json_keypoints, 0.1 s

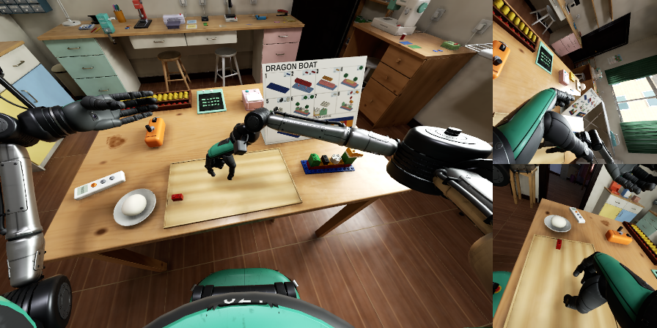R 440 67 68, -26 4 -97, 27 96 -4, 25, tips 15 19 125, 15 75 125, 6 43 74, -10 40 66, -21 39 60. L 497 239 299, 0 -99 13, -93 5 37, 96, tips 15 12 123, 21 -106 124, 4 -106 125, -13 -107 122, -28 -104 102. Base. Head -2 44. Camera 142 -3 512, 61 -2 -79, -3 -100 0
{"right": {"points": [470.5, 62.9, 184.2, 433.5, 45.5, 69.2, 445.6, 88.9, 67.5], "thumb": [14.5, 18.7, 124.8], "index": [14.8, 74.7, 124.9], "middle": [6.0, 43.0, 74.0], "ring": [-9.9, 40.3, 66.2], "little": [-20.9, 39.3, 59.7]}, "left": {"points": [497.9, 358.4, 284.2, 443.7, 242.3, 320.9, 551.3, 236.5, 278.0], "thumb": [15.0, 12.0, 123.1], "index": [21.1, -105.6, 124.2], "middle": [4.0, -106.2, 125.3], "ring": [-12.6, -106.9, 121.5], "little": [-28.1, -104.4, 102.2]}, "base": [0.0, 0.0, 0.000], "head": [-0.033, 0.774]}

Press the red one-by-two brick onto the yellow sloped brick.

{"right": {"points": [465.3, 117.9, 178.1, 428.0, 96.9, 63.7, 433.9, 141.5, 62.5], "thumb": [14.6, 18.4, 124.6], "index": [14.7, 74.3, 124.9], "middle": [5.9, 43.1, 74.3], "ring": [-10.0, 40.5, 65.7], "little": [-20.6, 39.3, 59.9]}, "left": {"points": [497.9, 358.5, 284.0, 443.7, 242.5, 320.9, 551.3, 236.5, 278.0]}}
